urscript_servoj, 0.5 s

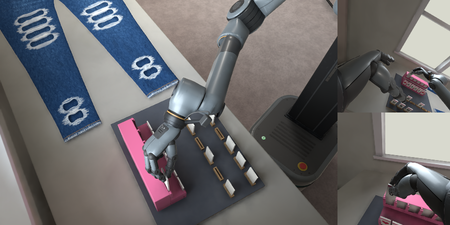R joints 41 29 -30 67 27 -37 62, 800 -183 206, 34 48 -81, 92 -34 18, 0, tips 17 39 123, 24 55 124, 6 53 125, -14 43 56. L joints 4 66 2 121 -101 39 -115, 528 152 398, 23 -85 -47, -96 -26 0, 96, tips 17 13 122, 29 -106 124, 6 -107 125, -18 -107 121. Torso joints 689. Camera 950 14 946, -34 -37 -86, -69 72 -4
servoj([0.7234, 0.5029, -0.5302, 1.1694, 0.4744, -0.6465, 1.0769]) # right
rq_move(255) # right
set_thumb([0.017, 0.039, 0.123]) # right
set_index([0.024, 0.055, 0.124]) # right
set_middle([0.006, 0.053, 0.125]) # right
set_ring([-0.014, 0.043, 0.056]) # right
servoj([0.0613, 1.1525, 0.0388, 2.1150, -1.7700, 0.6830, -1.9985]) # left
rq_move(0) # left
set_thumb([0.017, 0.013, 0.122]) # left
set_index([0.029, -0.106, 0.124]) # left
set_middle([0.006, -0.107, 0.125]) # left
set_ring([-0.018, -0.107, 0.121]) # left
set_torso([0.689])

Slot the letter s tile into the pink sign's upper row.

servoj([0.7493, 0.4952, -0.5514, 1.1295, 0.4673, -0.6595, 1.0571]) # right
set_thumb([0.019, 0.054, 0.118]) # right
set_index([0.023, 0.047, 0.121]) # right
set_middle([0.006, 0.045, 0.121]) # right
set_ring([-0.013, 0.043, 0.056]) # right
servoj([0.0622, 1.1524, 0.0378, 2.1140, -1.7699, 0.6830, -1.9989]) # left
